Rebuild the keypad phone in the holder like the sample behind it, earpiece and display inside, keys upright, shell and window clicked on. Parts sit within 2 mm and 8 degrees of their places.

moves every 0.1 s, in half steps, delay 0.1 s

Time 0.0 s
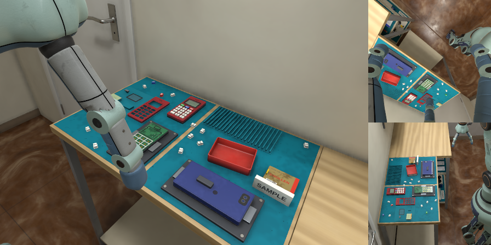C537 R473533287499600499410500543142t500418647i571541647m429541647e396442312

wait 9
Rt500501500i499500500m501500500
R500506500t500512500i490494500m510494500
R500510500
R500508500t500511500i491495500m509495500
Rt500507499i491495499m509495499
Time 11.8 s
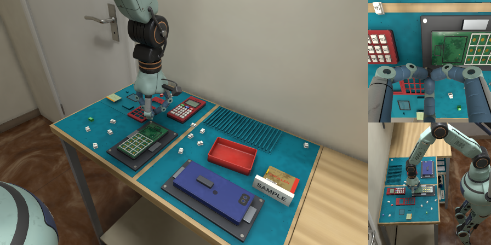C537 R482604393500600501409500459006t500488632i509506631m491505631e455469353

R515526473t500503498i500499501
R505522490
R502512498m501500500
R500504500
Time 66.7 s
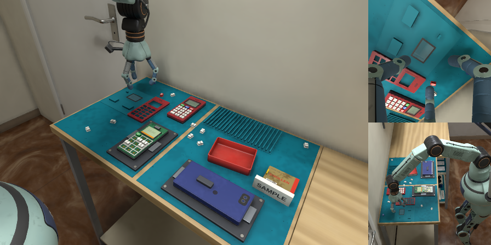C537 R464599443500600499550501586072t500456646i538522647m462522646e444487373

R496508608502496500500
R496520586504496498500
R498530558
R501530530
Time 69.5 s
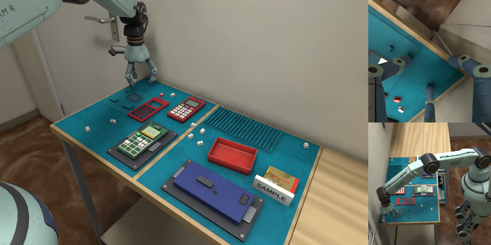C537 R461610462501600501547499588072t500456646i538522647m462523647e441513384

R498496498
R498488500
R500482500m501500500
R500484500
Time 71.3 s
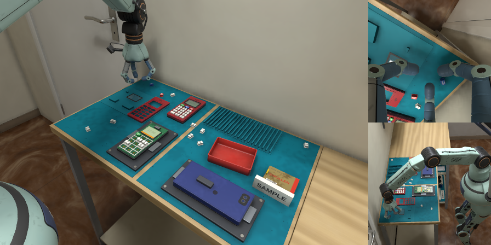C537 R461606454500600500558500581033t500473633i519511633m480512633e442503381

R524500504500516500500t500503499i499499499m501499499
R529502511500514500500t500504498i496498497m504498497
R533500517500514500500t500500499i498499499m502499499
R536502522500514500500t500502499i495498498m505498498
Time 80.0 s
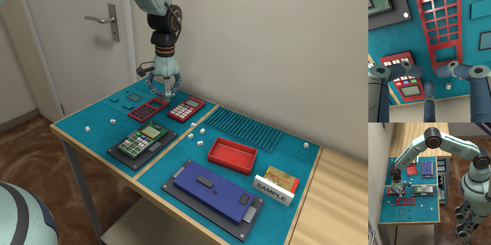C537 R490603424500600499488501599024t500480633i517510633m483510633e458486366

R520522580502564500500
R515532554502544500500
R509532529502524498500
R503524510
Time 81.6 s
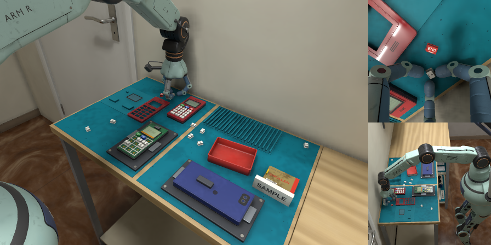C537 R495615443500600500540500592020t500483633i516509633m485509633e460511376

Rt500504500i495497500m504498500
Rt500504500i495498500m504498500
Rt500499500i499500500m504498500
Rt500501499i497498498m503499498
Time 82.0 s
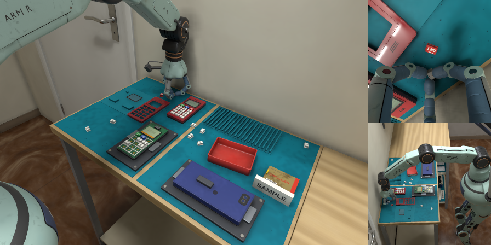C537 R495615443500600500540500592011t500487633i512507634m488507633e460511376

Rt500504497i494496495m506497495
Rt500506496i491495494m507496494
Rt500505497i493496495m506497496
R500500500t500505497i492496495
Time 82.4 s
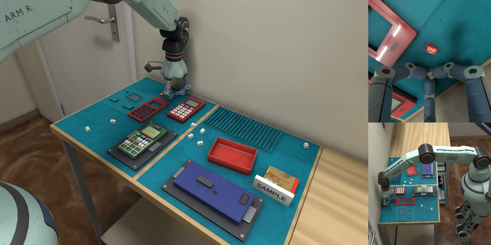C537 R495615443500600500540500592011t500486633i512507633m489506632e460511376

R500492500m505496497
R500480498
R497466492500504502500m506496496
R494458483500508502500
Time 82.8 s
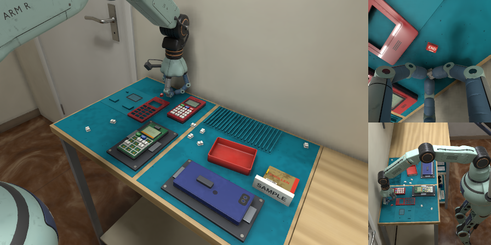C537 R495612443500600500540500591011t500486633i512507633m489506632e460509375

R484458460500518500500
R476462437500530500500t500506496i492495494
R468474419500538500500i491495494
R462488410498542500500t500507495i490494493m508496495
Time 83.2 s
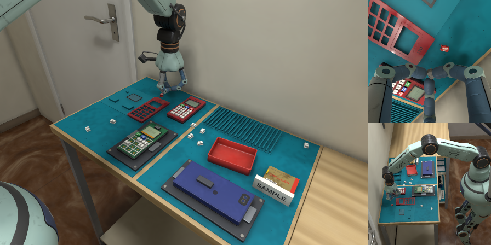C537 R491604432500600501555499583011t500487633i512507633m489506632e458494370

R461494406498544502500m508495494
R463498406498544502500
R463500404498544502500
R461500406498544502500
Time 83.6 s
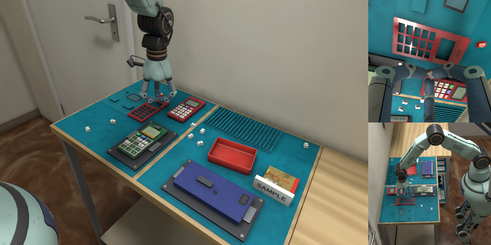C537 R483603412500600501580500560011t500487633i512507633m489506632e455478361

R461500406498544500500
R463500406498542500500
R463498406500542502500
R463498406500544502500
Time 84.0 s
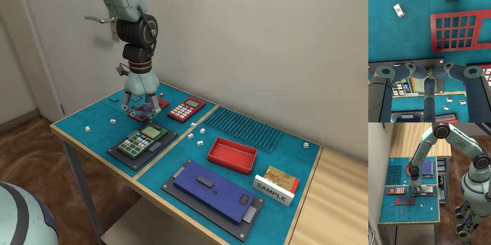C537 R474603391500600501595500531011t500487633i512506633m489506632e452467353

R463500406498544500500
R466502412498540500500
R471506427498534502500
R477512446498526502500
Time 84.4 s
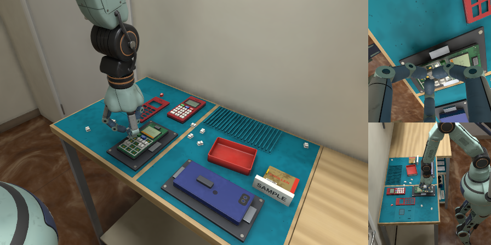C537 R466603371500600501600500500011t500487633i512506633m489506632e450460345

R487518469500514500500
R495518487500506500500
R500510498
hold
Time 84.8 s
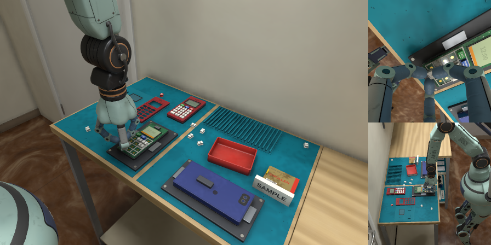C537 R463607365500600501599500490011t500487633i512506633m489506632e451460345

R500500500
hold
R500502500
R500504500500498500500
R500506500t500508495i490493492m508496495
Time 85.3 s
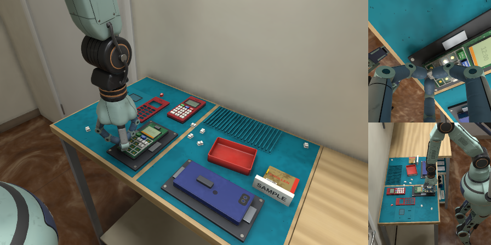C537 R464607365500600500600500490011t500487633i512506633m489506632e451461346

R500508500
R500508500500498500500
hold
R500502502t500506496i492494494m506496496
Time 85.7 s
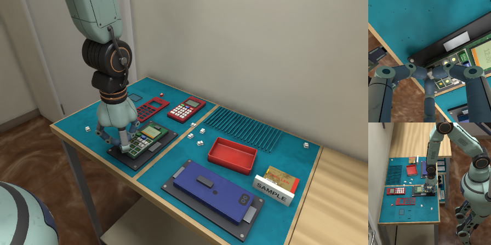C537 R463608365499600500600501492010t500487633i512507633m489506632e452462347

Rt500502499i497498498m502499499
Rt500499500i501501500m499501500
Rt500497500i503502500m497502500
Rt500496500i503502500m497502500
hold
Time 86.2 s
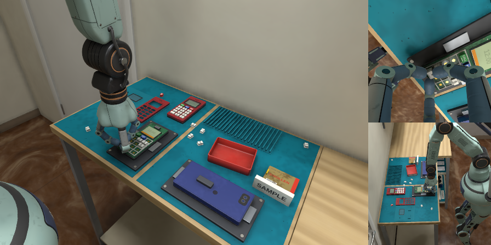C537 R463609365500600500600500492013t500486633i513507633m488507632e452462347

hold
Rm499501500
Rt500497499i502502499m497502500
R500496500m497502500
R500492500
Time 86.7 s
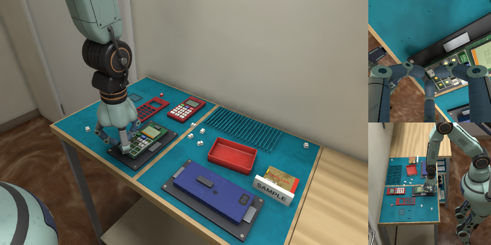C537 R463609365500600500600500492020t500481633i516509633m485509632e452462347

R500494498t500499500
hold
R500500500
hold
R500498500
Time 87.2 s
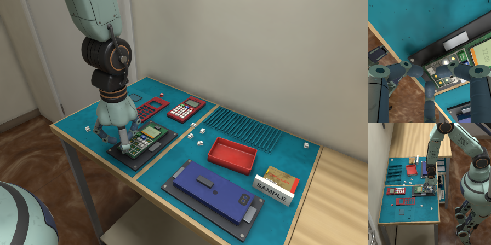C537 R463607365500600500600500492024t500480632i517510632m483510632e452461346

R500492500
R500484502500498500500
R503480510500492500500
R507480527498482500500
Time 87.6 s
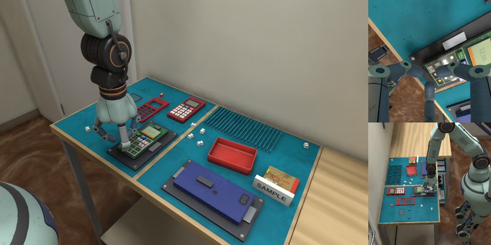C537 R464605366500600500600500493024t500480632i517510632m483510632e451460345

R515488554498460500500
R521496578498440502500
R525502597498428502500
R528502607498420502500
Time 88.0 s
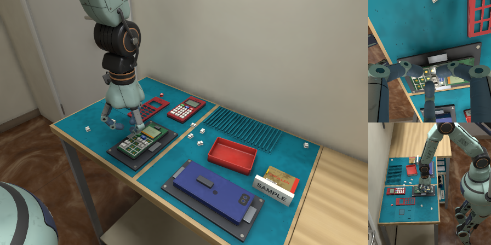C537 R467603379499600498596501528024t500480632i517510632m483510632e450461347

R530500611500416504500
R530500611500416504500
R530502611500416504500
R530502611500416504500
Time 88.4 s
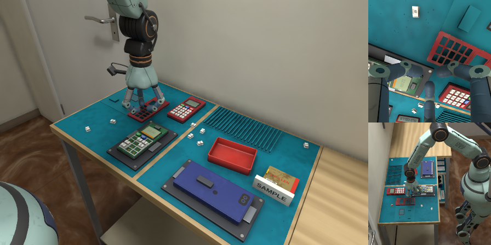C537 R474603403498600496561505579024t500480632i517510632m483510632e451470357

R530500611502416504500
R530502611501416506500
R530506607501418506500
R528512601502424504500
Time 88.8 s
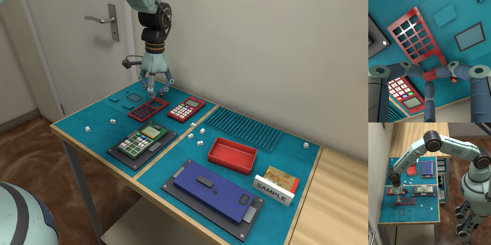C537 R480603427496600493502507600024t500480632i517510632m483510632e454486368

R523522579504442504500
R515530554504460502500
R507530527502478500500
R503524510
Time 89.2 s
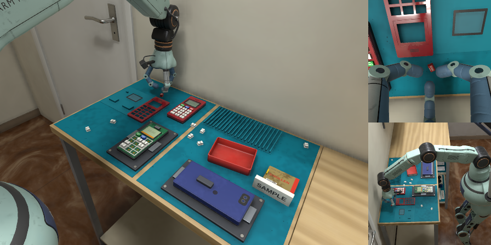C537 R485608442496600492463506593024t500480632i517510632m483510632e456505376

R502512502
hold
hold
hold
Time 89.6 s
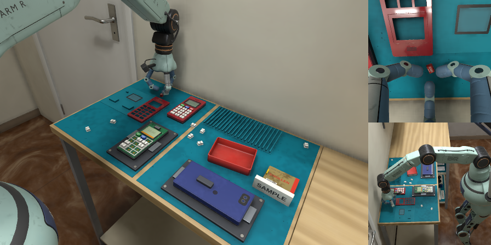C537 R485611443496600492462506592024t500480632i517510632m483510632e456509378

R500508500500500498500
R500516502500500496500
R500518502498500496500
R500516500498500496500
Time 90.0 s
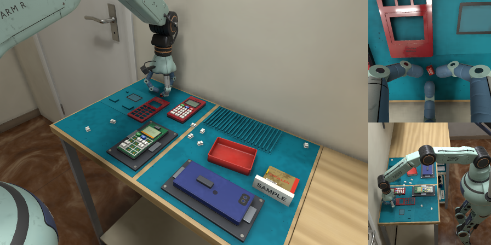C537 R485613443498600492462507592024t500480632i517510632m483510632e455509378

R500514500500500496500
R500508500t500505500i496498500m504498500
R500504500
Rt500505500i496497500m504498500
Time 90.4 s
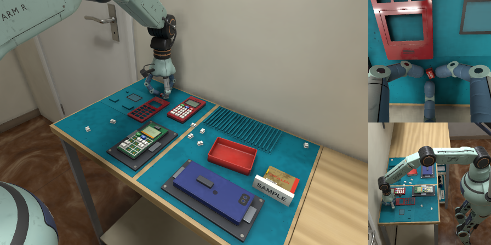C537 R485615443500600492462508592021t500482632i516509632m484509633e455511378

Rt500504500i496497500m504497500
Rt500504500i496497500m504497500
Rt500504500i496498500m504497500
Rt500500499i499499499m501500499
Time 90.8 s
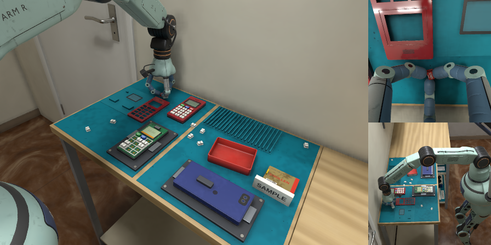C537 R485615443500600492462508592012t500486633i512507633m488507633e455511379

Rt500502497i496497496m504498496
Rt500505496i492495494m507496494
Rt500507495i491494493m509495493
R500498500m509495494
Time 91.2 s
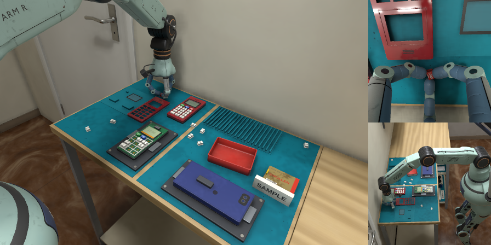C537 R485615443500600492462508592012t500485633i512507633m489507632e455511379

R500490500
R500480498
R501468492500506498500
R500458482500516498500
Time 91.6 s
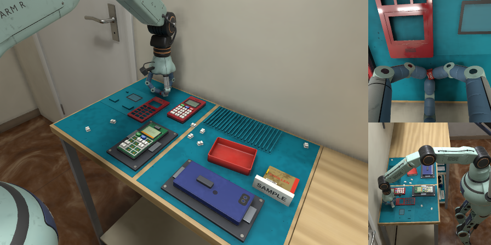C537 R485612442500600492463508592012t500486632i512507633m489507632e455509378

R496456457500536498500
R494462433502556496500
R494474415502570496500
R493486403502578496500
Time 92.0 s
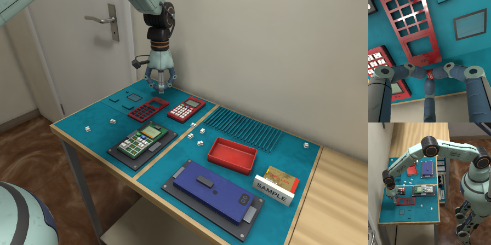C537 R484604431501600494494507600012t500486632i512507633m489507632e454494373

R494494399502582496500
R493498401502582496500
R491500401502584498500
R494500399502584498500
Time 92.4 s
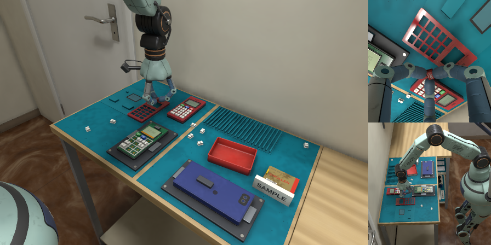C537 R483603410501600496553503584012t500485632i512507633m489507632e454478362

R494500399502582498500
R492500399502582500500
R493500401502582500500
R493500405502580500500
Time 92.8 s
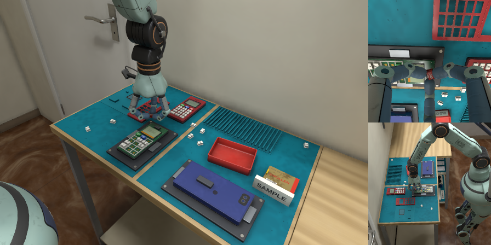C537 R481603388500600499593500537012t500485633i512507633m489507632e455468352

R494506421502566500500
R495512443500548500500
R499518468498526500500
R499518488498510500500
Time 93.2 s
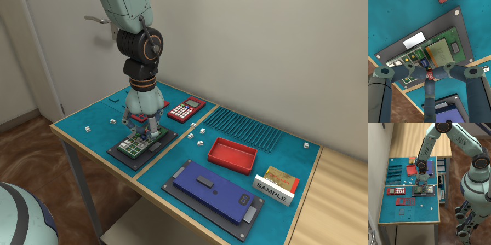C537 R479605372500600500600500493012t500485633i512507633m489507632e457463345

R500510496
R500502500500500500500
hold
hold
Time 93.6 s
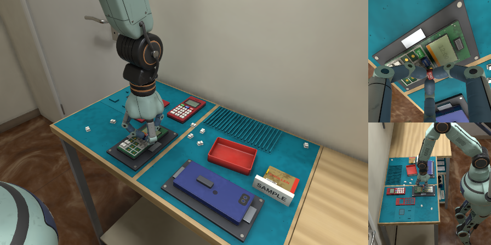C537 R479607372500600500600500491012t500485633i512507633m489507632e458464346

R502502500500484500500i491493493m508494494
R504502498500470500500
R502504498500476500500
R500506500500488500500
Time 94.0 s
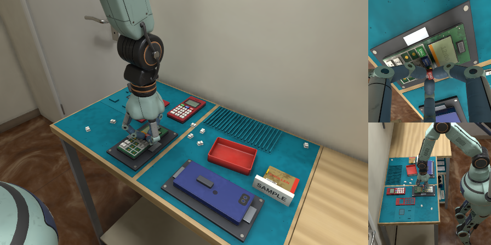C537 R480607371500600500600500504012t500485633i512507633m489506632e458465346

R500506500500492500500
R502506500500494500500
R502504500500496500500
R500502500t500505497i493495495m506496496
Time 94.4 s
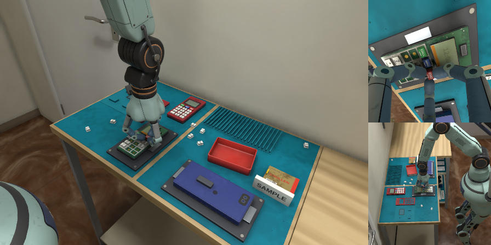C537 R480608371500600500600500510012t500485633i512507633m489506632e459465346

Rt500502499i498498499m502499499
Rt500499500i501501500m499501500
Rt500496500i503502500m497502500
hold
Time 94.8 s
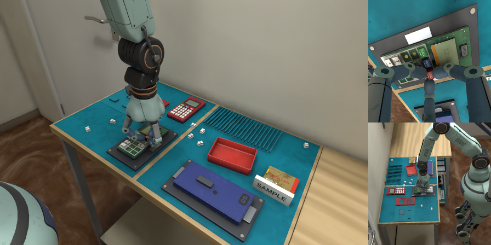C537 R480608371500600500599500510012t500485633i512507633m488506632e459466347

Rt500498500i503502500m497502500
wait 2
Rt500498500i502501500m497502500
R500496500
R500492500m498501500
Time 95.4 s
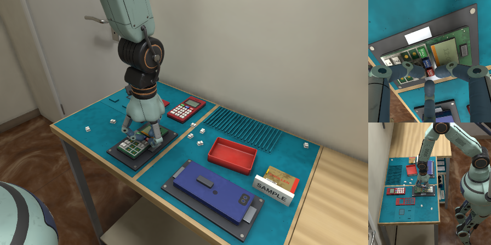C537 R480608371500600500599500510020t500482633i516509633m485509632e459466347

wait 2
R500500500
hold
R500498500
R500492500
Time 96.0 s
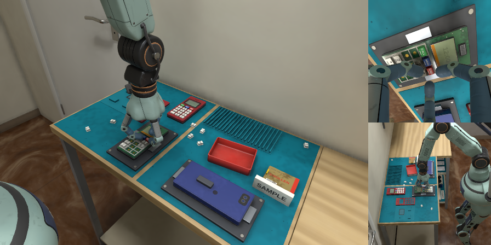C537 R480607371500600500599500510024t500480633i517510633m483510632e459465346

R502484500
R512480505500508500500
R527480511500522500500
R556488521500546500500
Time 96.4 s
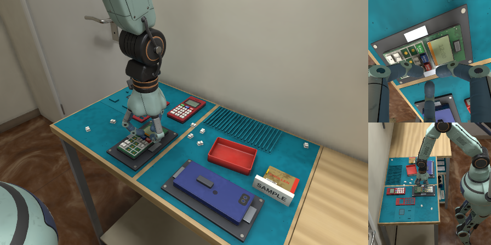C537 R482604372500600500600500506024t500480633i517510633m483510632e458463344

R583498532500566500500
R599506540500580502500
R602512542500584500500
R581522532500566498500
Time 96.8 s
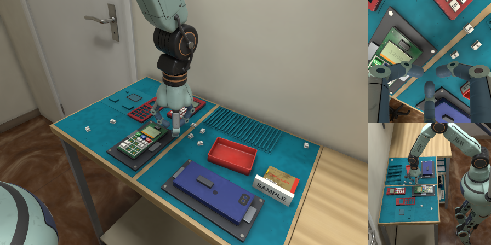C537 R500604379499600500589500455024t500480633i517510633m483510632e464468345

R554532521502546498500
R527530511502524500500
R510524503
R500512500500500498500
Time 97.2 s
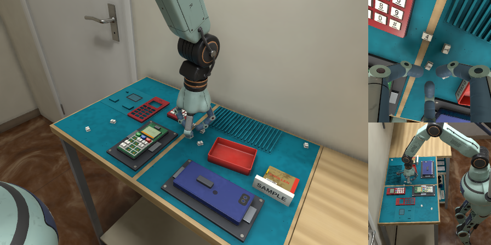C537 R511609383499600500572501431024t500480633i517510633m483510632e472477348

R498504500
hold
hold
R500508500498500496500
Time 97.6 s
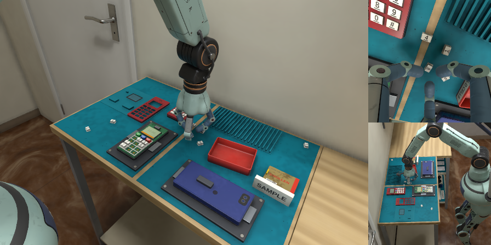C537 R511611383500600500572500431024t500480633i517510633m483510632e473478349

R498516502497498492500
R496518502495496491500
R498516502497498494500
R498512502499498494500
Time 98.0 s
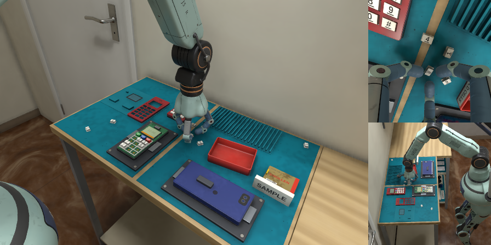C537 R510614383505600497573494432024t500480633i517510633m483510632e472480351

R498508500498498496500t500506500i495497500m504498500
R500504500
Rm504498500
Rt500504500i495497500m504498500
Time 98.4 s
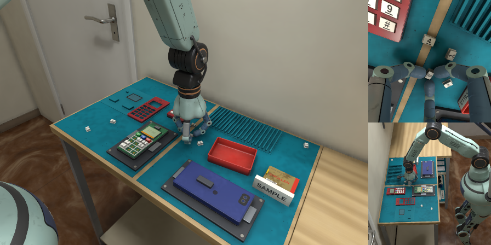C537 R510615384508600497574492433015t500485633i513508633m486508633e472481352

R500500500t500504500i495497500m504498500
Rt500504500m504497500
Rt500501498i497498497m502498498
Rt500503496i494496494m506496495
Rt500506495i491494492m509495492
